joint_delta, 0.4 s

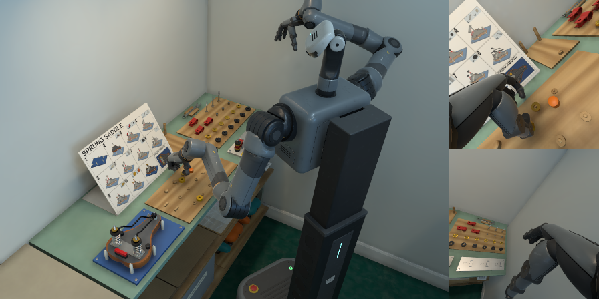R joints 61 87 -32 123 80 -85 53, 551 -254 501, 0 0 -100, 100 0 0, 96, tips 17 -13 122, 29 106 123, 6 107 125, -18 107 121. L joints -9 25 -15 106 -1 -61 42, 501 319 40, 0 -1 -100, -95 -32 0, 19, tips 17 -22 108, 26 -71 109, 6 -44 75, -13 -40 66. Torso joints 758. Base. Camera -789 953 1287, 65 -44 -62, -54 -84 3

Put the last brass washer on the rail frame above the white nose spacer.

R500500500499500501499500 L508485489478479508513501t500500500i500500500m500500500r500500500 B500500500
